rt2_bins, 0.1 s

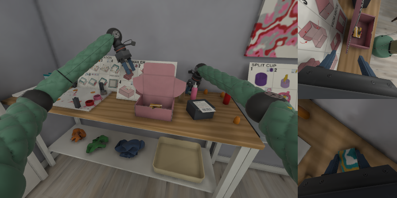R 1140 -68 17, 22 26 -94, 76 -65 0, 50. L 869 319 236, 0 -42 -91, -100 0 0, 69. Base. Camera 154 25 447, 85 21 -48, 24 -97 0

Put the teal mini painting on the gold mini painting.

0 127 127 142 128 128 126 162 128 128 128 128 128 128 95 128 128 128
